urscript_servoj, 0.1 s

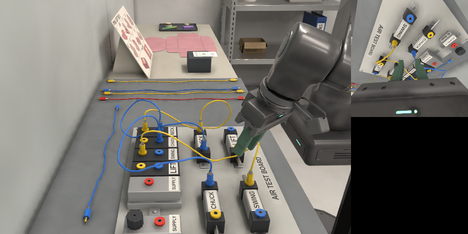R joints -61 36 87 -23 65 122, 419 355 171, 27 -25 -93, 76 65 5, 27. Torso joints 454. Base. Camera 571 898 524, -2 -88 -47, -100 2 0
servoj([-1.0590, 0.6250, 1.5102, -0.4057, 1.1279, 2.1255])
rq_move(191)
set_torso([0.454])
set_base([0.000, 0.000, 0.0000])

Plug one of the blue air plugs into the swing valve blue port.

servoj([-0.9141, 0.6527, 1.3283, -0.2415, 1.1835, 1.9962])
set_base([0.000, 0.000, 0.0001])
